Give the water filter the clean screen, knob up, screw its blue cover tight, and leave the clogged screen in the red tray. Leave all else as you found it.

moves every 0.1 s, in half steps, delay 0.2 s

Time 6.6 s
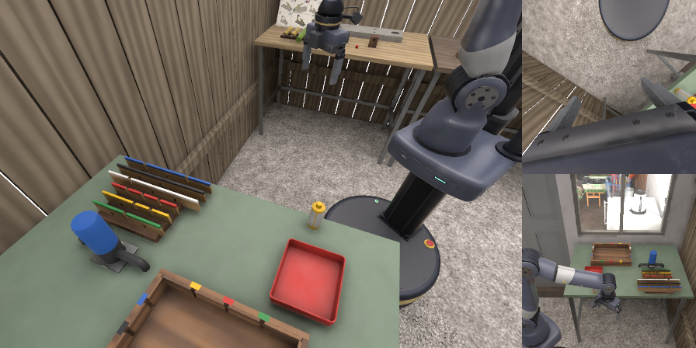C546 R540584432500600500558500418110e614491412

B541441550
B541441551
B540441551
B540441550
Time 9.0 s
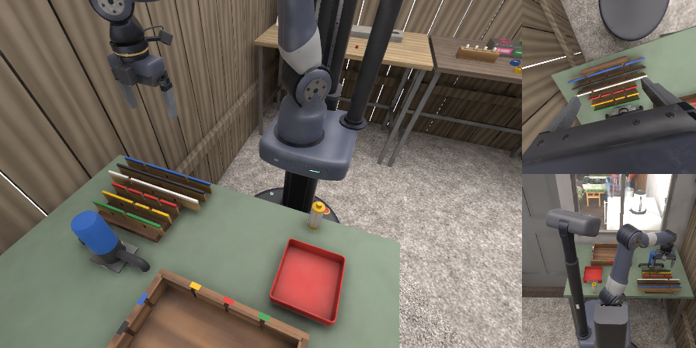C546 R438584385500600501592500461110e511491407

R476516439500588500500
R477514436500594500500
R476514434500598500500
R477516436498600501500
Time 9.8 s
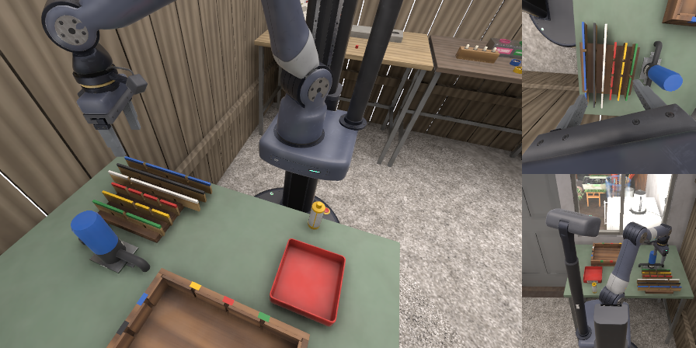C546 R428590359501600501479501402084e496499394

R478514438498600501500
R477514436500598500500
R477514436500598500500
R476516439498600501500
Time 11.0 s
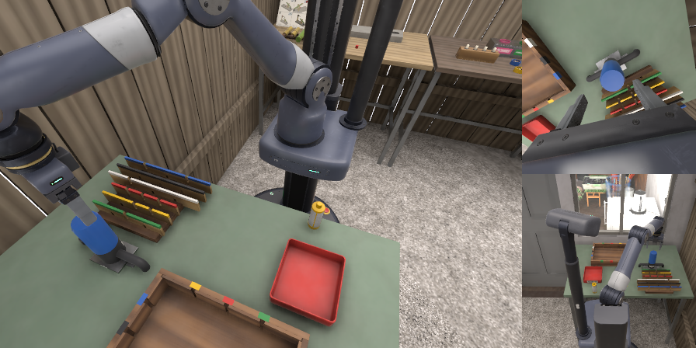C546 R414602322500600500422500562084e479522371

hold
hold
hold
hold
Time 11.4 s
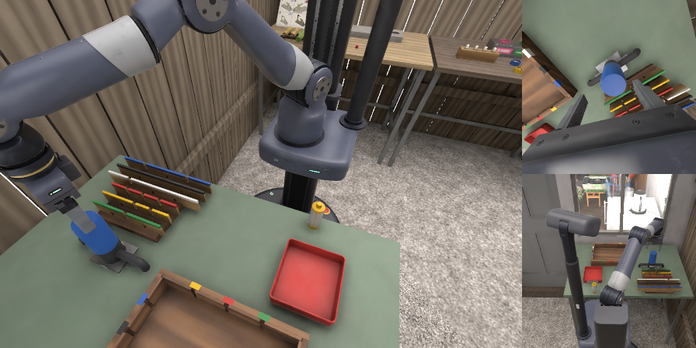C546 R414603322500600500423500564084e478523371

R494526507500502500500
R490554513
R494572511500502500500
R500576504
R500570500
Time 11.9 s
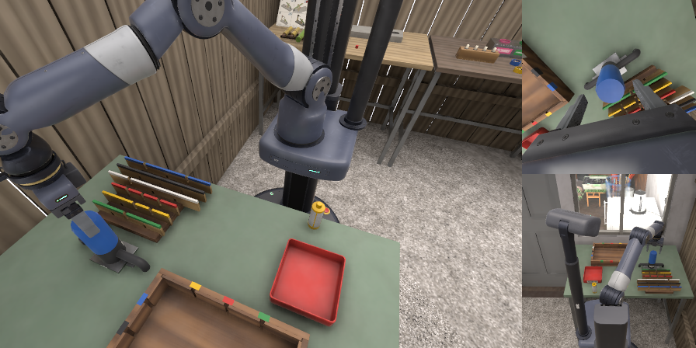C546 R412615324500600500424500565084e476526371

R500558500
R501536502
hold
hold
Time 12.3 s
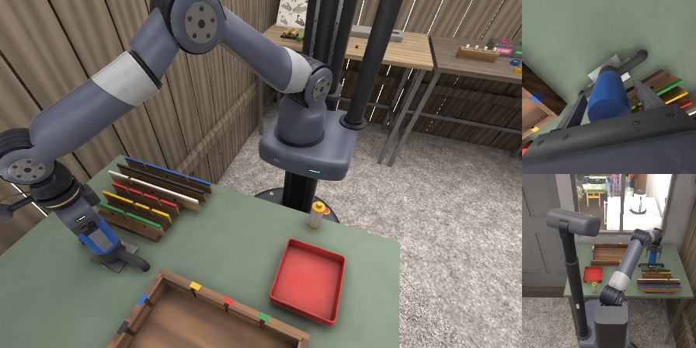C546 R412625324500600500424500565084e473530369

hold
R502502499500500500460
R502502499500500500460
R500502500500500500460
R501500502500500500460
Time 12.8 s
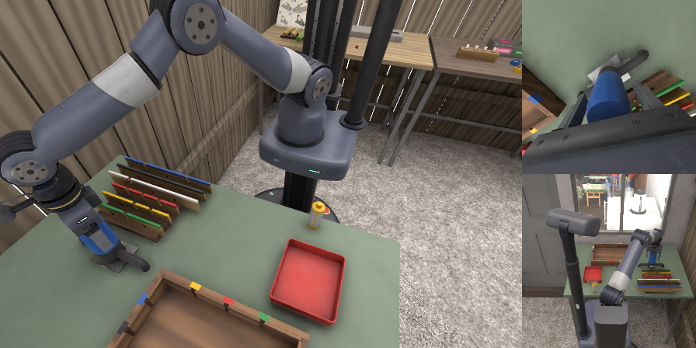C546 R412625324500600500424500565072e473530369

R501502502500500500460
R503500501500500500460
R503500501500500500490
R503500501500500500490
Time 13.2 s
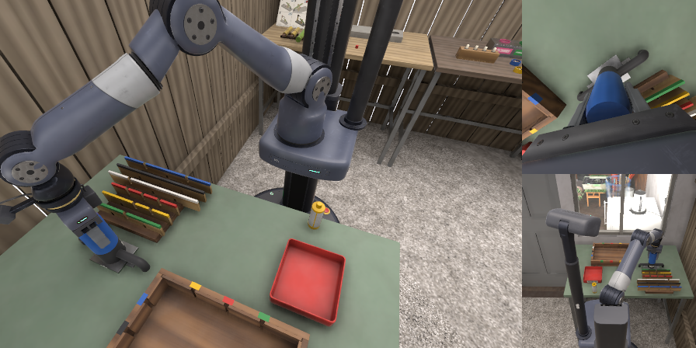C546 R412625324500600500424500565055e473530369

R503500501500474500490
R503500501500426500500
R503500501500390500500
R503498501500380500500
R503498501500380500500
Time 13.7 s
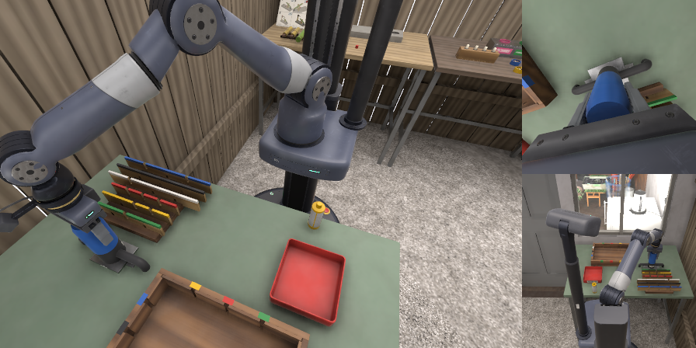C546 R412625324500600500403500524055e473530369

R500498500498380501500
R500498500498382501500
R502498499498380501500
R502496499498380501500
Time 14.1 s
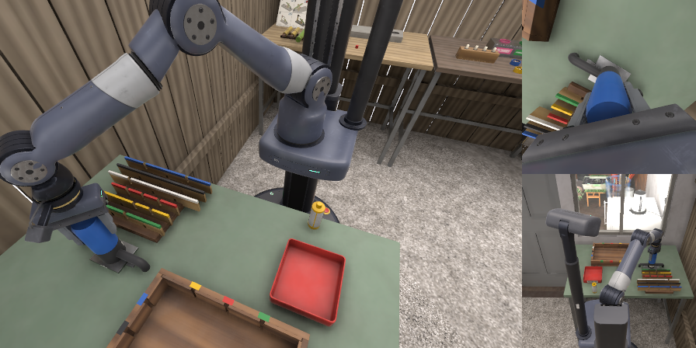C546 R412625324500600500421500439055e473530369

R502496499498380501500
R502496499498384501500
R502496499498382501500
R502496499498380501500
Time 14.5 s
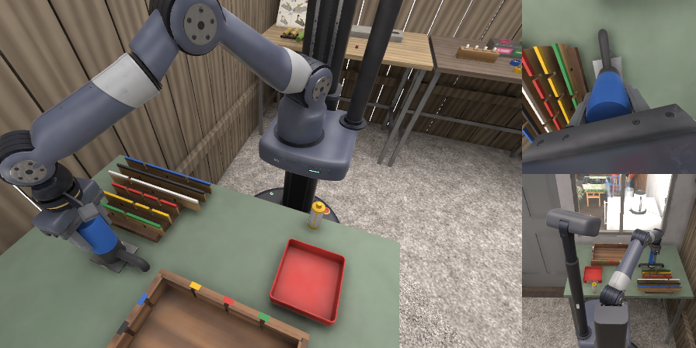C546 R412625324500600501499501400055e473530369

R502494499498382501500
R502494499498382501500
R502494499498380501500
R502494499498380501500
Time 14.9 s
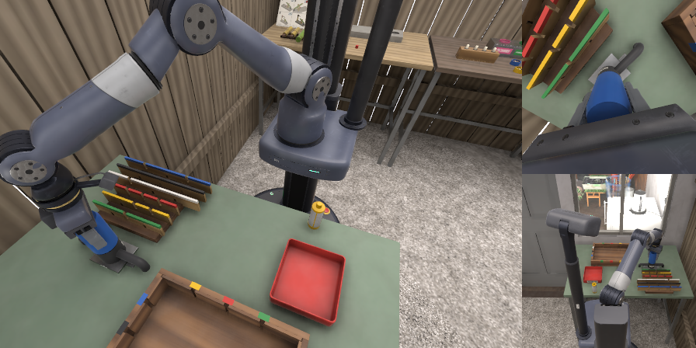C546 R412625324500600501577500436055e473530369

R502494499498382501500
R502492499498380501500
R502492499498382501500
R502492499498380501500
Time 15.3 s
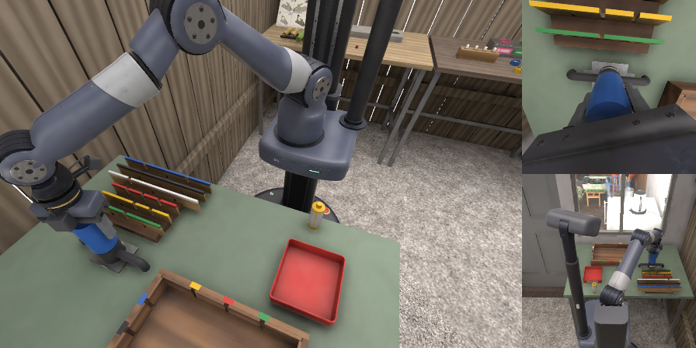C546 R412624324500600501595500532055e473530369

R502492499498382501500
R502492499500382500500
R502490499500382500500
R502490499500384500500
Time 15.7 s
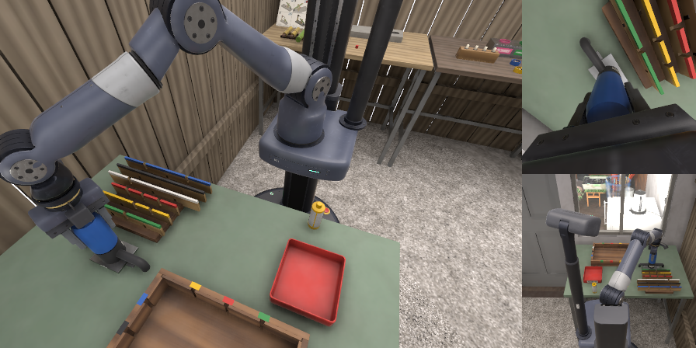C546 R412624324500600501544500590055e473530369

R503490501500382500500
R503490501500408500500
R503490501500456500500
hold
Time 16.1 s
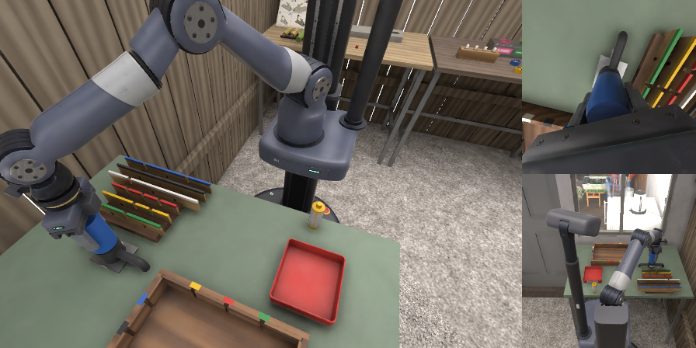C546 R412624324500600500465500594055e473530369

hold
R502490499500500500512
hold
hold
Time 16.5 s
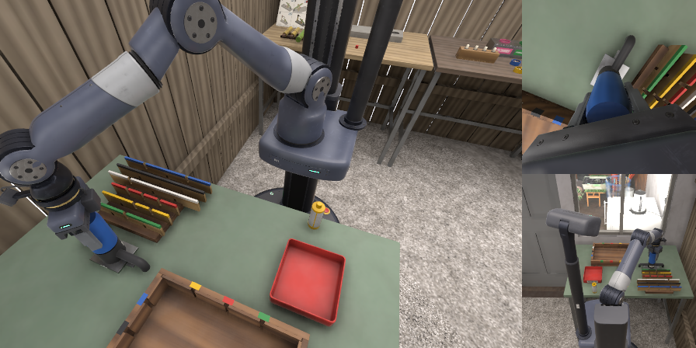C546 R412623324500600500460500592060e474529369

hold
R501502502500510500500
R501502502500550500500
R501502502500594500500
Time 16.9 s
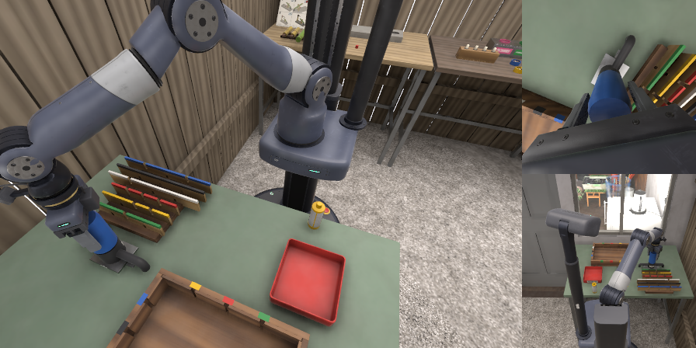C546 R412623323500600500463500593067e474529369

R501502502500616500500
R501502502499618498500
R500502500499618498500
R500504500500618500500
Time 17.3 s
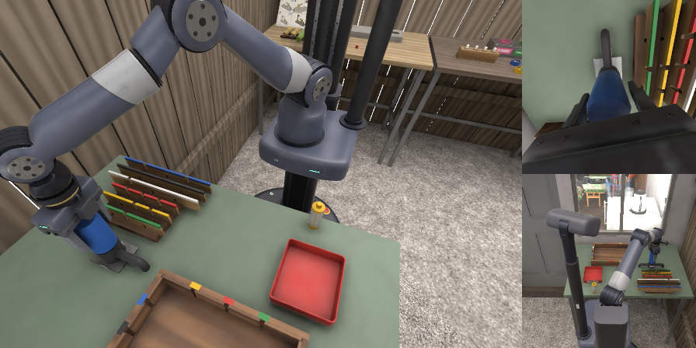C546 R412623324500600500540500592067e474529369

R500502500500618500500
R501502502500620500500
R501502502500618500500
R502502499500618500500
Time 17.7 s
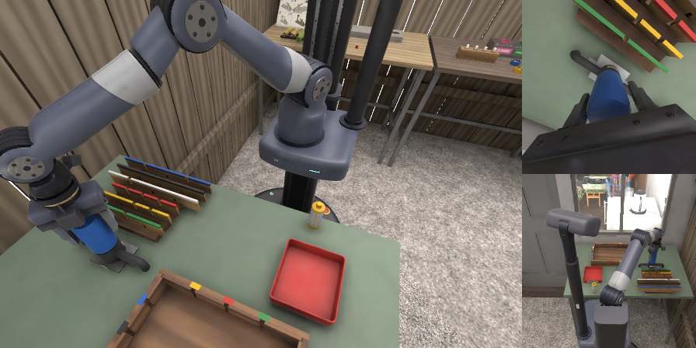C546 R412623324500600500596500526067e474529369

R502502499499618498500
R501502502499618498500
R499502503500618500500
R501502502500618500500
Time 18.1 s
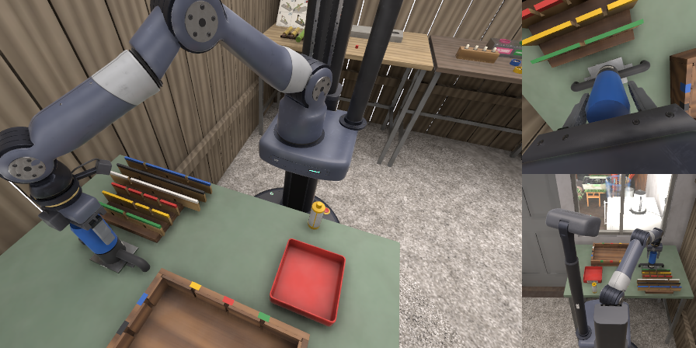C546 R412623324500600500581500441067e473529369

R502502499500620500500
R500502500499618498500
R500502500499618498500
R501502502500618500500
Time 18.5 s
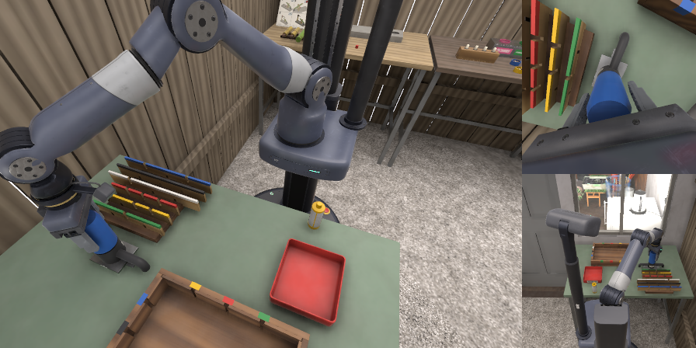C546 R412624324500600500504500400067e473530369

R503502501500618500500
R500502500500618500500
R500502500500618500500
R501504502500618500500
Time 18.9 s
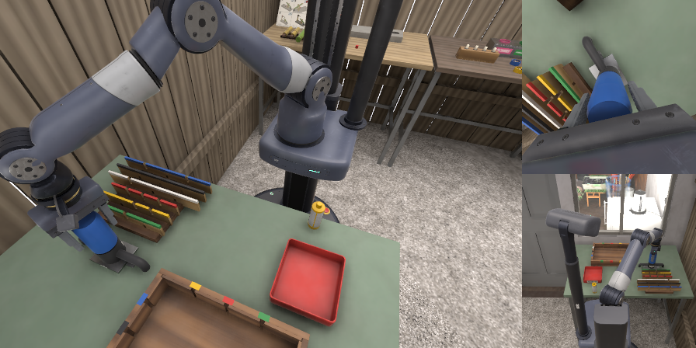C546 R412624324500600500425500434067e473530369

R501502502500620500500
R500502500500620500500
R502502499500616500500
R503502501500610500500
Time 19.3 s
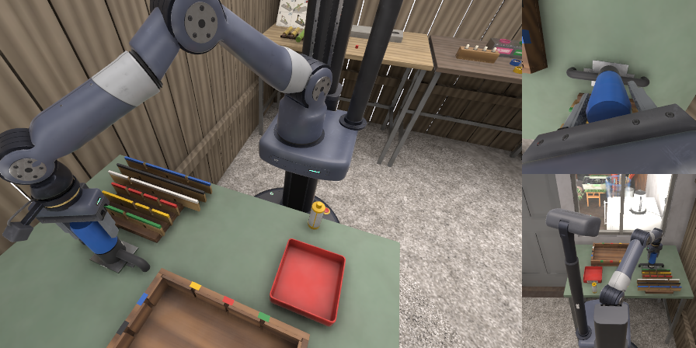C546 R412624324500600500402500518067e473530369

R501502502498568501500
R500502500498524501500
hold
hold
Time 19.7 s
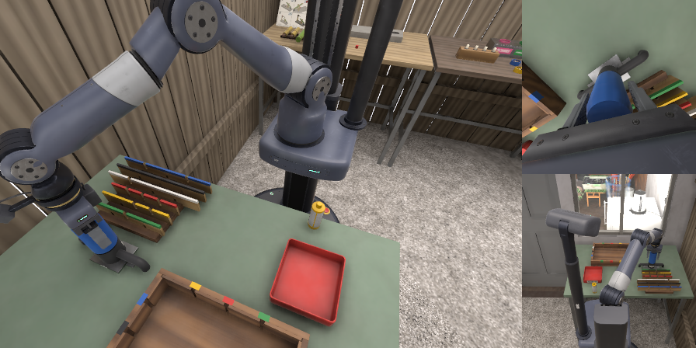C546 R412624324500600500424500565067e473529369

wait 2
R501502502500500500460
R501502502500500500460
R501500502500500500460
R500500500500500500460
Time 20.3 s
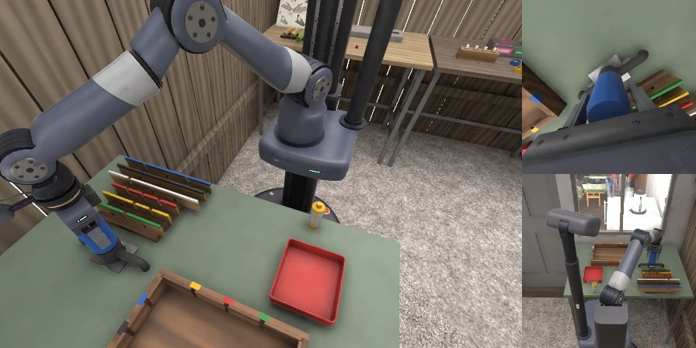C546 R412624324500600500424500565059e473530369

R500500500500500500490
R500500500500500500490
R500500500500472500490
R500500500500426500500
R502498499500394500500
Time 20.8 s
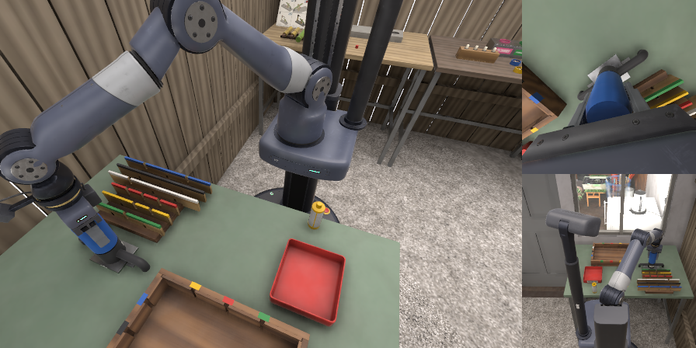C546 R412624324500600500422500563055e473530369

R502498499500384500500
R502498499500380500500
R502498499501380502500
R502496499501384502500
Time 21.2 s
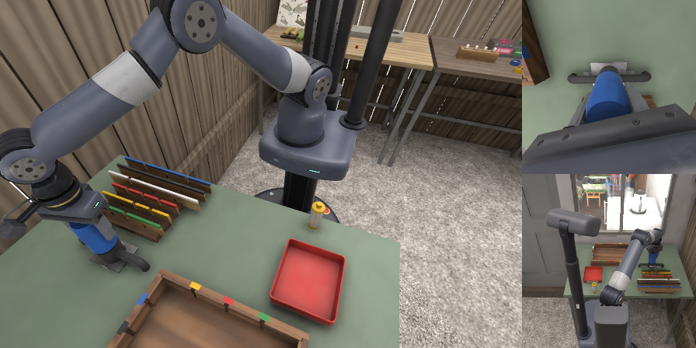C546 R412624324500600500401500489055e473530369

R502496499501382502500
R502496499499380503500
R502496499499382503500
R502496499499380503500
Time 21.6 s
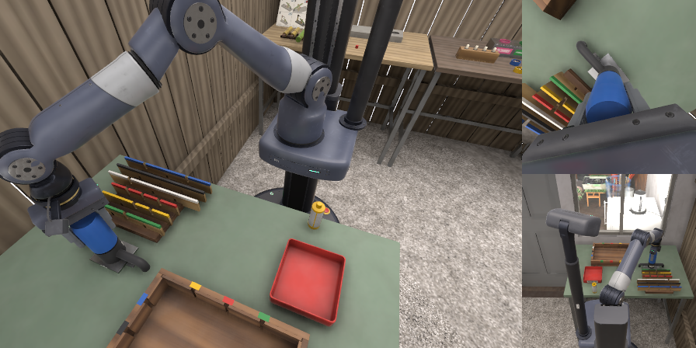C546 R412624324501600500446501416055e473530369

R502494499499382503500
R502494499499380503500
R503494501498382501500
R503494501498384501500
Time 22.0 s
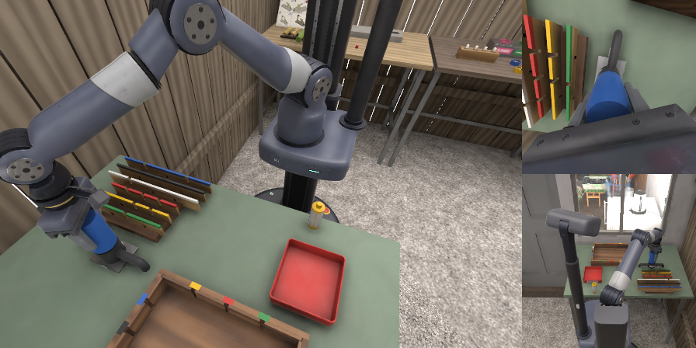C546 R412624324501600501533501406055e473530369

R503494501498382501500
R503492501498380501500
R503492501498380501500
R503492501498382501500
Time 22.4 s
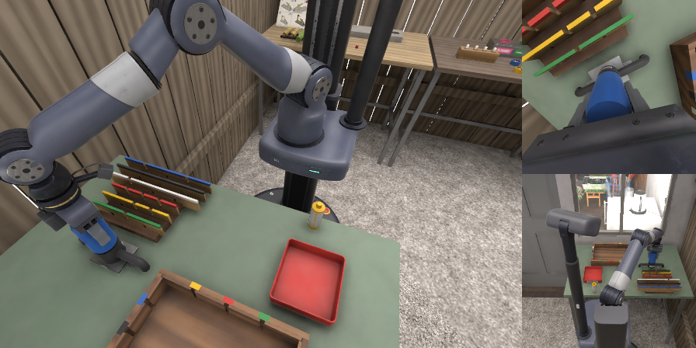C546 R412624324500600501594500466055e473530369

R503492501498382501500
R503492501497380499500
R501490502497380499500
R501490502497382499500
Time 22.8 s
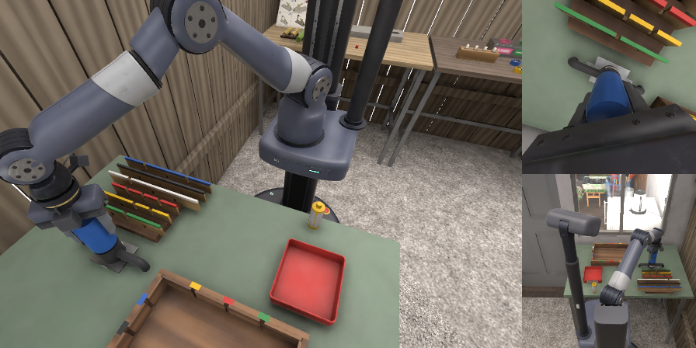C546 R412624324500600501585500553055e474529369

R501490502498382501500
R500490500500384500500
R500490500500382500500
R500490500500410500500
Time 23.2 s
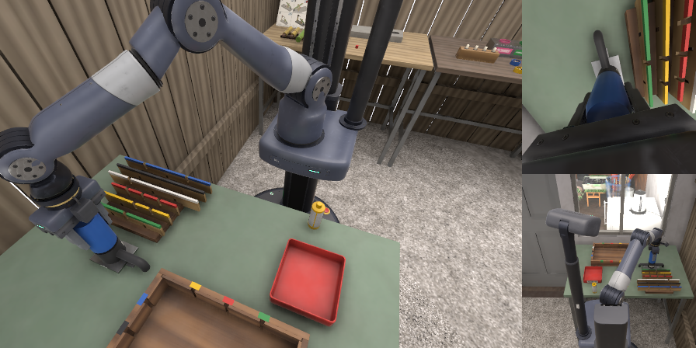C546 R412623324500600501512500599055e474529369

R500490500500456500500
R500490500500488500500
hold
hold
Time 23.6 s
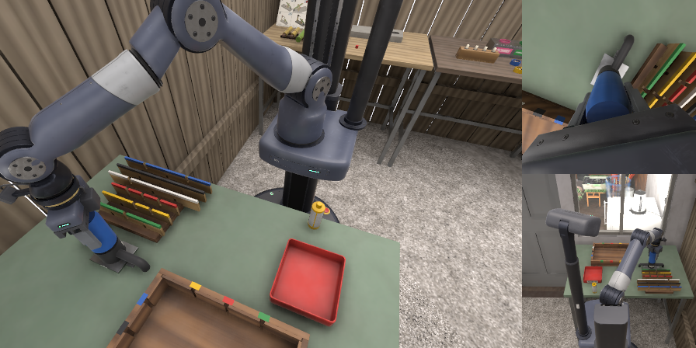C546 R412623324500600500460500592055e474529369

R500490500500500500512
hold
hold
hold
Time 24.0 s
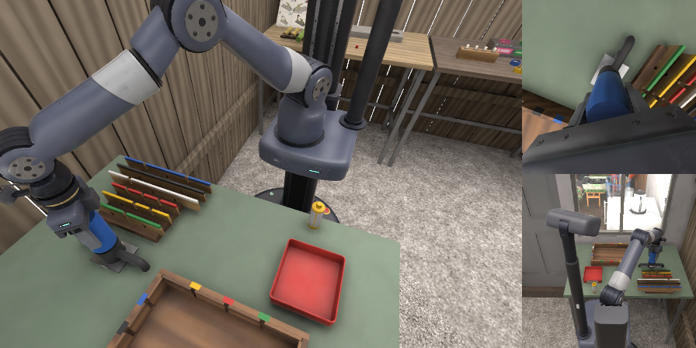C546 R412622323499600500460500591064e474529369

R503504501499528498500
R503504501499576498500
R501504502500606500500
R501502502500614500500
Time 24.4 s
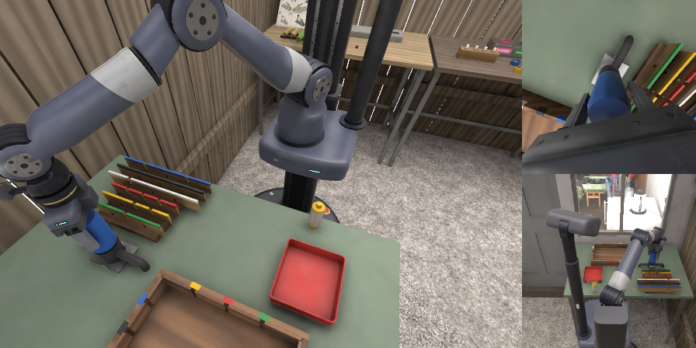C546 R412622324500600500486500599067e474529369

R501502502500620500500
R501502502500620500500
R502502499499618498500
R502502499499616498500
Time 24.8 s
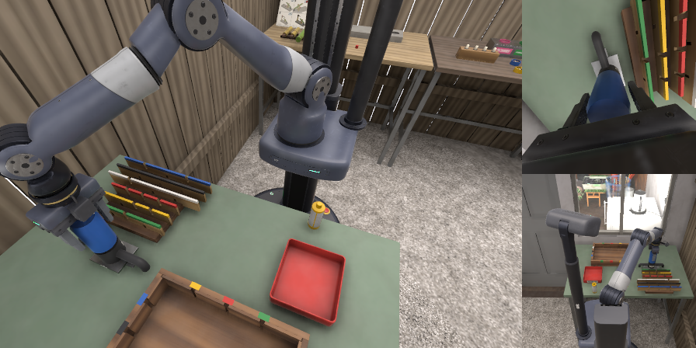C546 R412622324500600500568500573067e474529369

R501502502500618500500
R501502502500618500500
R500502500499620498500
R500502500499620498500
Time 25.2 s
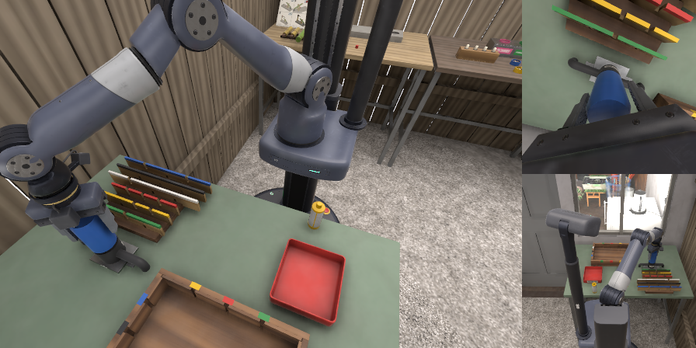C546 R412622324499600500600501505067e474529369

R501502502500618500500
R503502501500616500500
R502502499499618498500
R500502500499620498500
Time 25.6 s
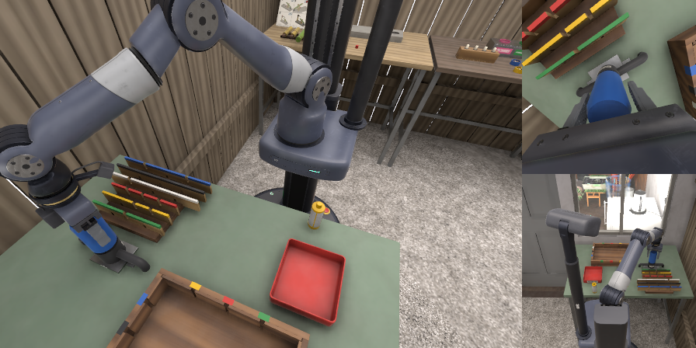C546 R412622324499600500566500425067e474529369

R499502503500618500500
R501502502500618500500
R502502499499618498500
R500502500499618498500
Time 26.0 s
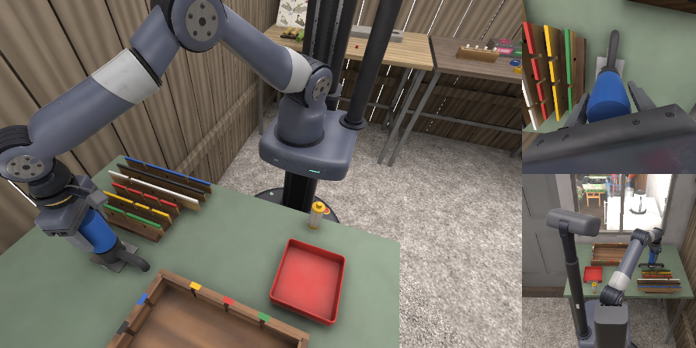C546 R412623324500600500483500402067e474529369

R501502502500618500500
R501502502500618500500
R500502500500618500500
R500502500500616500500
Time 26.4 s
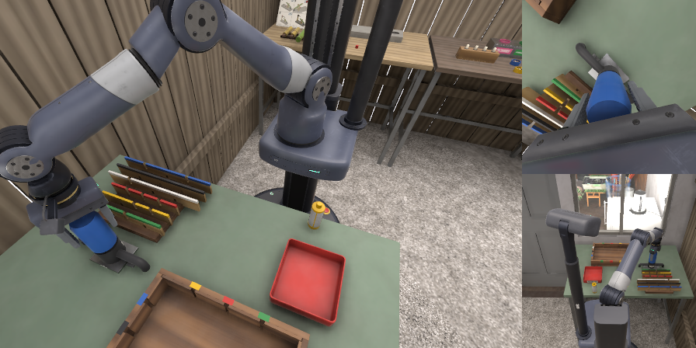C546 R412623324500600500412500453067e474529369

R502502499500620500500
R501502502500620500500
R501502502500592500500
R501502502500546500500
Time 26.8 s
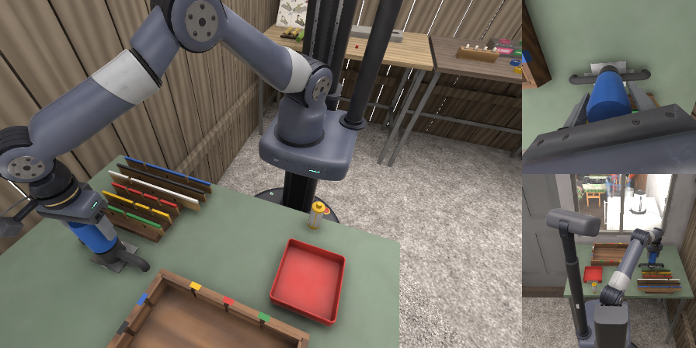C546 R412623324500600500408500539067e474529369

hold
hold
hold
hold
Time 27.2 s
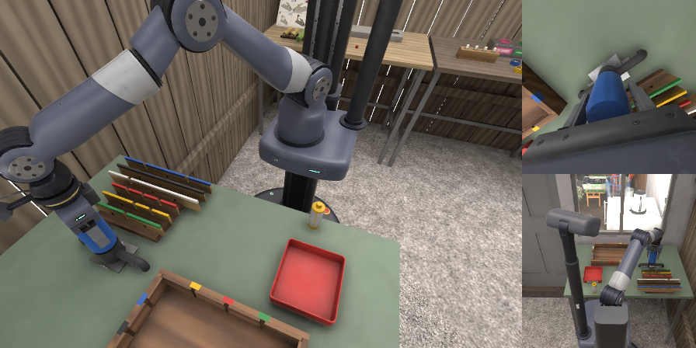C546 R412623324500600500424500565067e474529369

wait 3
R503502501500500500460
R503502501500500500460
R500502500500500500460
R500502500500500500460
R500502500500500500490
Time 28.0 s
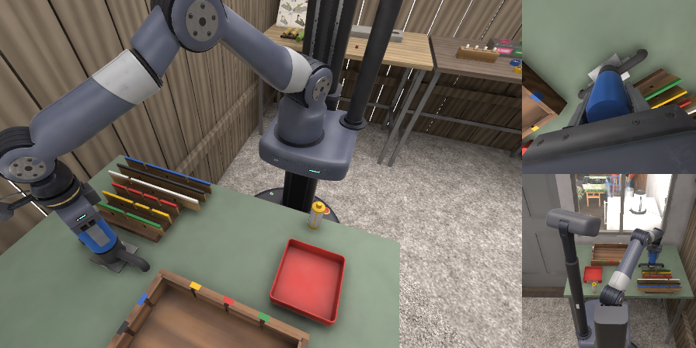C546 R412623324500600500424500565055e474529369

R500502500500500500490
R500502500500472500490
R502500499500426500500
R502500499500392500500
R502500499500384500500
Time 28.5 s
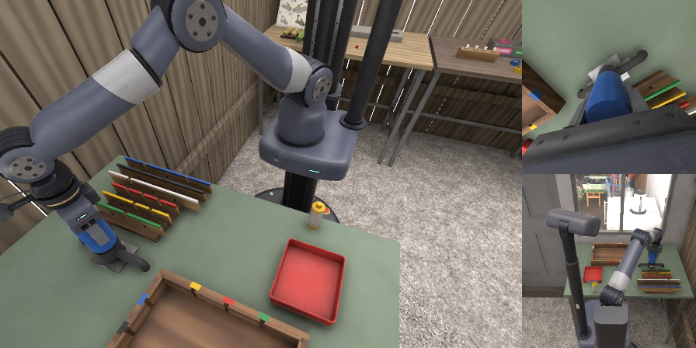C546 R412623324500600500414500552055e474529369

R502500499500382500500
R502498499500382500500
R502498499500380500500
R504498499500382500500
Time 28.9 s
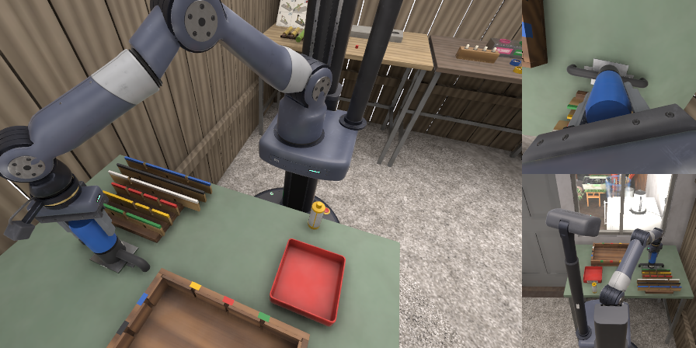C546 R412623324500600500405500467055e473529369

R504498499498382501500
R504498500498380501500
R504496500498382501500
R504496500498380501500
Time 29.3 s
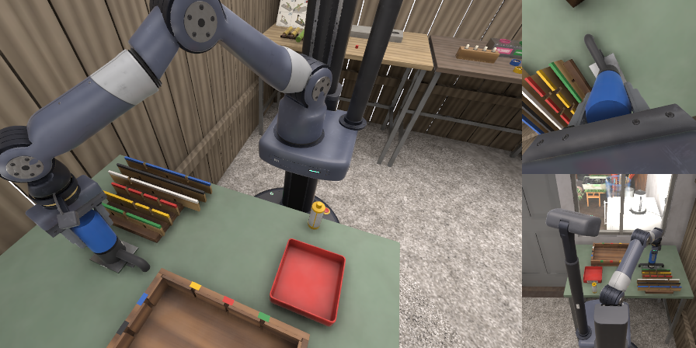C546 R412623324500600500466500406055e473529369

R504496500498382501500
R505496502498382501500
R505494502498382501500
R505494502498382501500
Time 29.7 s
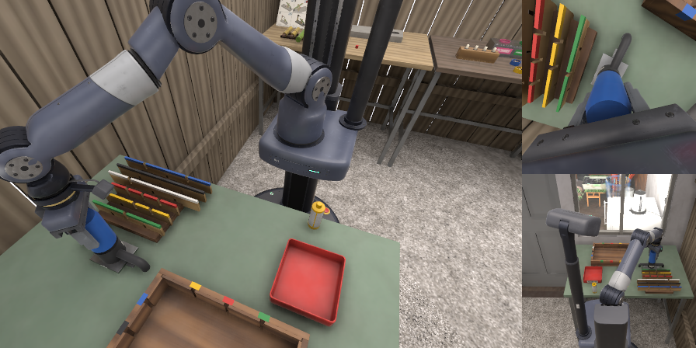C546 R412623324500600501553500415055e473530369

R503494503498380501500
R503494503498380501500
R503494503498384501500
R503492503498382501500
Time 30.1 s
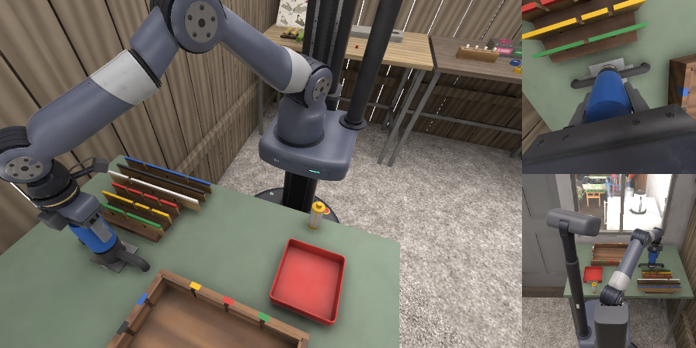C546 R412623323500600501600500499055e474529369

R501492504498382501500
R501492504498382501500
R501492504498382501500
R501492502498382501500
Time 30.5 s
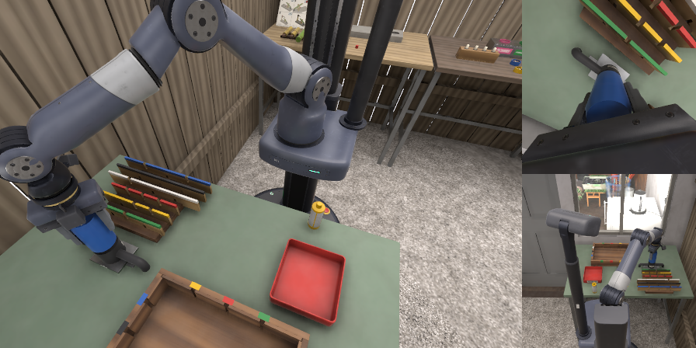C546 R412623323500600501571500570055e474529369

R501490502498382501500
R501490502498380501500
R501490502498408501500
R500490500498454501500
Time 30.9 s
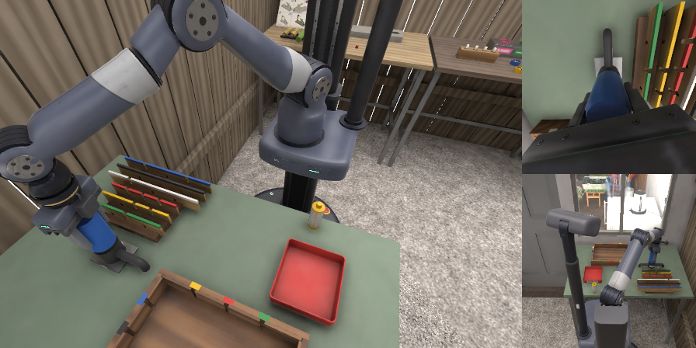C546 R412622324500600501491499600055e474529369

hold
hold
R500490500498500501513
hold
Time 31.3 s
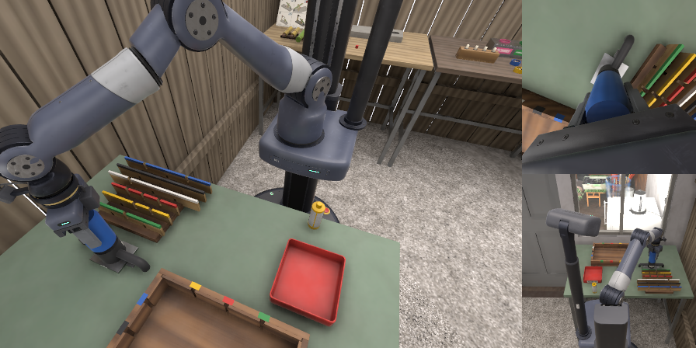C546 R412622324500600501460500592055e474529369

hold
hold
R501506502502506499500
R501506502501540497500
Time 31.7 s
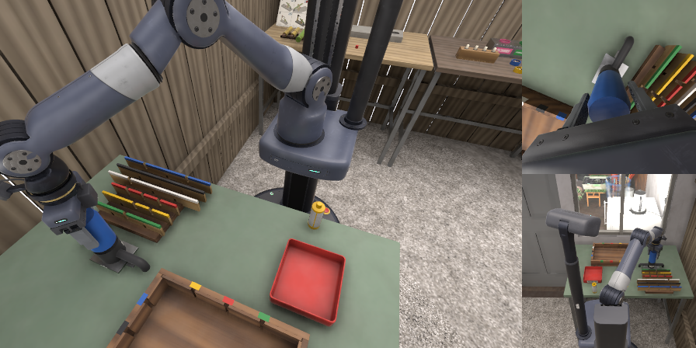C546 R412620324499600500460500592068e474528370

R503506501499576498500
R501504502500594500500
R500504500500594500500
R502504499500594500500
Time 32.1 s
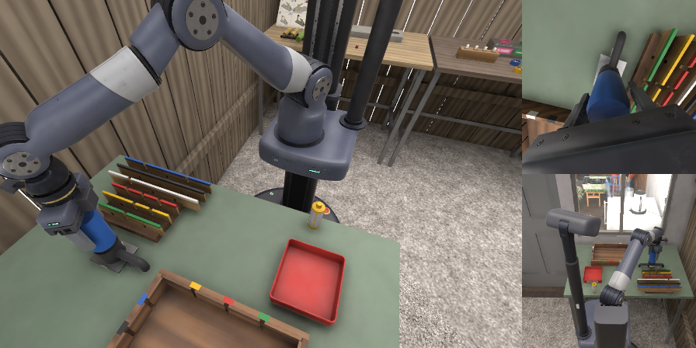C546 R412621324500600500498500600068e474529369

R503504501500596500500
R501504502500594500500
R501504502500594500500
R500504500500594500500
